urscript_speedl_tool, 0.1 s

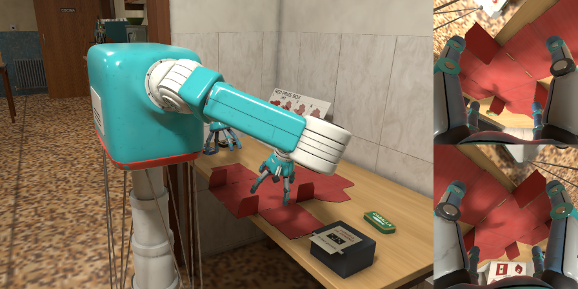R 171 479 962, -16 93 34, -41 -37 83, 126, tips 0 -70 124, 71 0 124, 0 71 123, -71 0 123. L 25 475 1277, 16 93 -33, -39 37 84, 126, tips 0 71 123, 71 0 123, 0 -71 124, -71 0 123. Base. Camera 607, 0 34 94, 100 1 0

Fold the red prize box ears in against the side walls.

speedl(in_tool([-0.100, 0.029, 0.017, 0.22, -0.09, -0.53]), a=5) # right
rq_move(43) # right
set_thumb([0.000, 0.009, 0.003]) # right
set_index([0.000, 0.000, 0.000]) # right
set_middle([0.000, -0.016, 0.002]) # right
set_ring([0.015, 0.000, 0.002]) # right
speedl(in_tool([0.015, -0.036, 0.017, -0.23, -0.19, 0.47]), a=5) # left
rq_move(37) # left
set_thumb([0.000, 0.000, 0.000]) # left
set_index([-0.017, 0.000, 0.003]) # left
set_middle([0.000, 0.000, 0.000]) # left
set_ring([0.017, 0.000, 0.003]) # left
set_base([0.000, 0.000, 0.00])
